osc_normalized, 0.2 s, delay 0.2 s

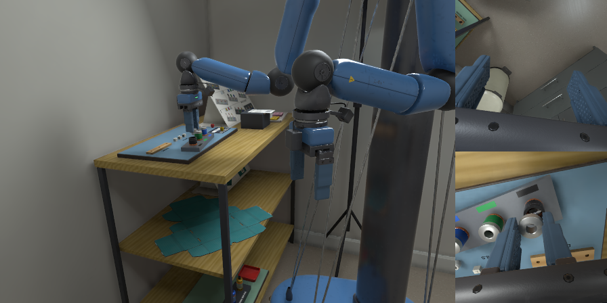R 453 -336 955, 0 0 -100, 59 81 0, 29. L 288 215 939, 0 0 -100, 0 100 0, 94. Base. Camera 578 749 1200, -21 -93 -30, -97 24 -5

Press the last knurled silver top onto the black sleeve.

[0.002, -0.003, -0.010, 0.000, 0.000, 0.000, 1.00, 0.000, 0.000, 0.000, 0.000, 0.000, 0.000, -1.00, 0.000, 0.000, 0.000]
